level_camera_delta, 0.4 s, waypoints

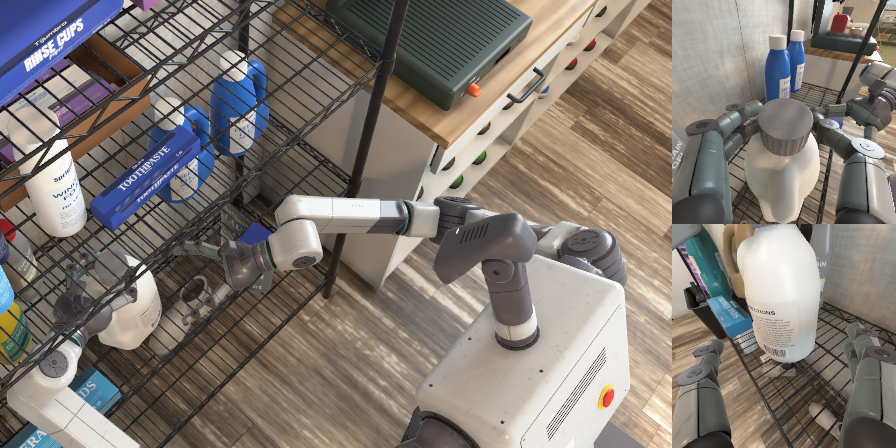R -123 1386 677, -92 33 -22, -24 0 97, 126, tips 0 -77 144, 12 76 146, -12 76 146. L -238 1272 643, 26 27 93, 96 0 -27, 49, tips 0 35 145, 12 -31 146, -12 -32 146. Camera 1517, 10 85 51, 99 -12 0

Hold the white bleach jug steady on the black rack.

R444514485500500499500t500501501i500500501m500500501 L503507500500520500485t500472491i500522494m500523494
